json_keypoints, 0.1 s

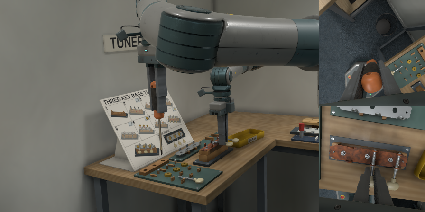R 478 -124 67, 0 -1 -100, -14 -99 1, 10. L 502 350 300, -1 0 -100, 80 -59 0, 33. Base. Camera 67 1153 475, 47 -86 -19, -88 -46 -6
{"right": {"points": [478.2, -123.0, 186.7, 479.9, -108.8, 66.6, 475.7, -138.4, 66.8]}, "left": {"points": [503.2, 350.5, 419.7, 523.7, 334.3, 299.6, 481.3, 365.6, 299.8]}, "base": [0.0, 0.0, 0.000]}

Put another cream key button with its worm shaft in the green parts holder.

{"right": {"points": [465.1, -120.6, 186.9, 466.4, -111.2, 66.9, 463.5, -131.0, 67.0]}, "left": {"points": [503.2, 350.3, 420.0, 519.7, 337.1, 299.9, 485.2, 362.5, 300.0]}, "base": [0.1, -0.1, 0.000]}
